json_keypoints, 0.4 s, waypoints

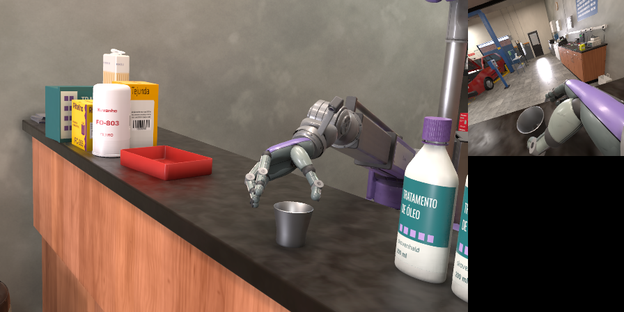R 296 906 1286, -27 77 -58, 94 33 0, 84, tips 15 -1 122, 21 97 121, 4 99 123, -12 97 120, -28 96 102. Camera 190 1822 1520, 21 -96 -19, -97 -22 5
{"arm": {"points": [329.0, 813.8, 1355.1, 247.4, 888.8, 1285.7, 345.4, 923.5, 1285.7], "thumb": [15.0, -0.9, 122.4], "index": [21.2, 97.0, 121.1], "middle": [4.0, 99.1, 123.0], "ring": [-12.4, 96.6, 119.6], "little": [-28.4, 95.6, 101.5]}}

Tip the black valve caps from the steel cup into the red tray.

{"arm": {"points": [317.8, 847.6, 1329.0, 241.3, 924.5, 1259.7, 329.4, 955.5, 1259.8], "thumb": [15.1, 4.1, 122.2], "index": [21.2, 92.0, 122.1], "middle": [4.1, 91.3, 123.0], "ring": [-12.4, 91.3, 119.6], "little": [-27.5, 93.1, 102.8]}}
